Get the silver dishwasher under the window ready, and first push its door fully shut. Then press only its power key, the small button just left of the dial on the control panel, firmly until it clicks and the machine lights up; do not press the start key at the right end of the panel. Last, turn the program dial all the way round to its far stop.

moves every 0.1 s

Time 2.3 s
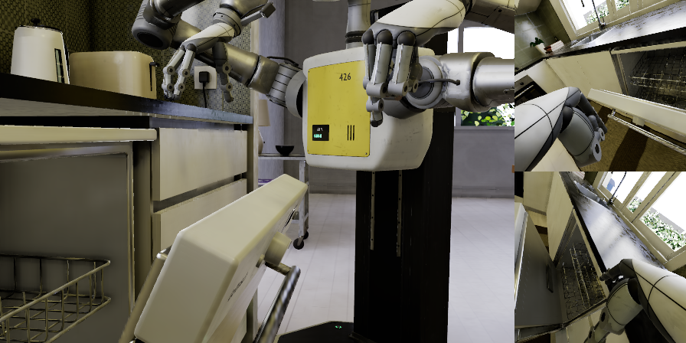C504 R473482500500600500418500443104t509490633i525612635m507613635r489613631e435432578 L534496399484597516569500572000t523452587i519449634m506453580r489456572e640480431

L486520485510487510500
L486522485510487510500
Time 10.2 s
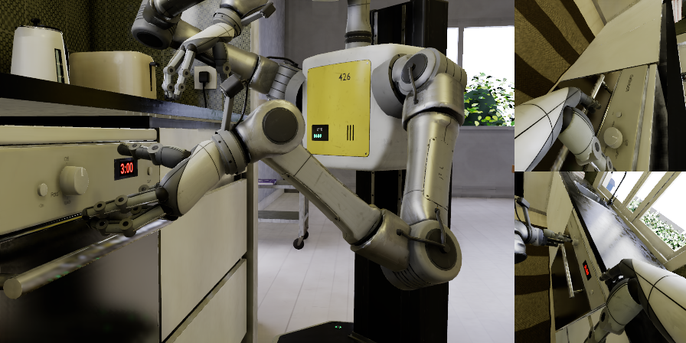C504 R473482500500600500418500443104t509490633i525612635m507613635r489613631e435431578 L451516418402501519513428568104t509510633i526388635m507388635r489456572e566551459

L488500504t501492501i500508500m500510500
L488500504t502490501i500509500m500510500
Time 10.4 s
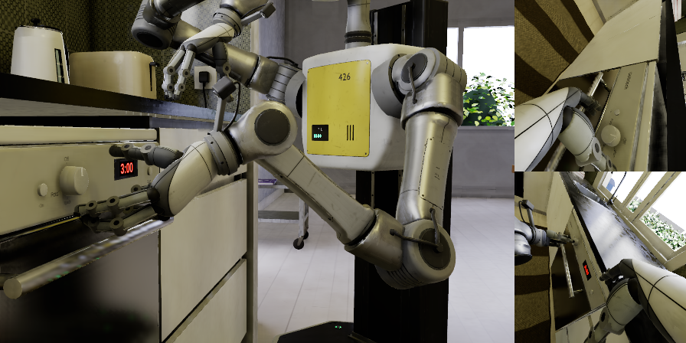C504 R473482500500600500418500443104t509490633i525612635m507613635r489613631e435431578 L447517419402500519513428568095t509505634i526394636m507395635r489456572e564551459

L489499503t502490500i500509500m500510500
L489499503t502490500i500509500m500511500
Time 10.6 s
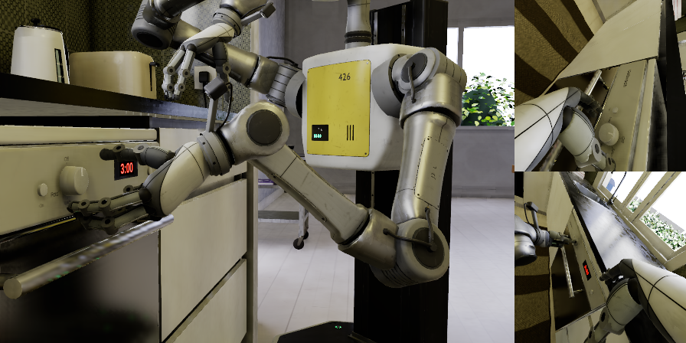C504 R473482500500600500418500443104t509490633i525612635m507613635r489613631e435431578 L445517419402500519513428568081t511498634i526400636m507402635r489456572e562550460

L490499504t502491500i500510500m500511500
L492499503t502490500i500510500m500511500
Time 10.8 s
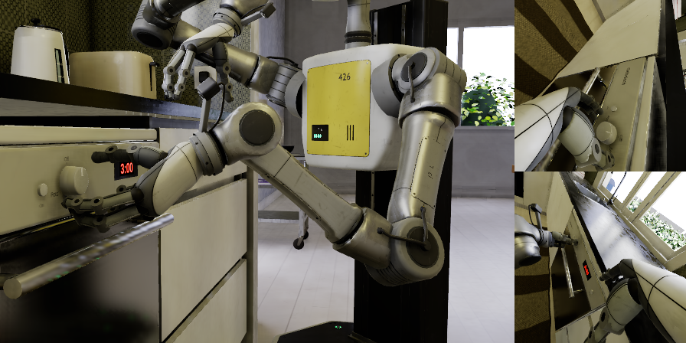C504 R473482500500600500418500443104t509490633i525612635m507613635r489613631e435431578 L442517420402500519513428568068t512492634i526406636m507409635r489456572e560550460

L494499502t502490500i500510500m500510500
L496499502t502490500i500511500m500510500
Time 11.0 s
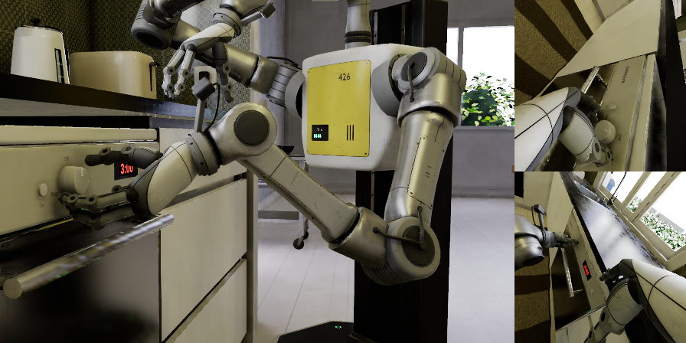C504 R473482500500600500418500443104t509490633i525612635m507613635r489613631e435431578 L441517420402500519513428568055t513486634i526413636m507416635r489456572e559549461

L498499501t502491500i500511500m500511500
Lt502491500i500511500m500507500
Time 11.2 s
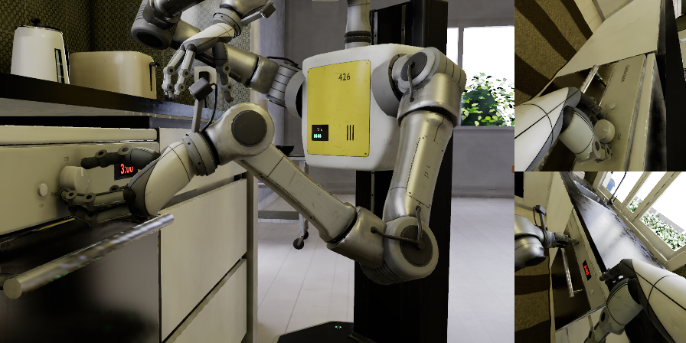C504 R473482500500600500418500443104t509490633i525612635m507613635r489613631e435431578 L440517420402500519513428568042t514480634i526420636m507422635r489456572e558549461

Lt502490500i500506500m500505500
L501498501t500499500i500502499m500501499
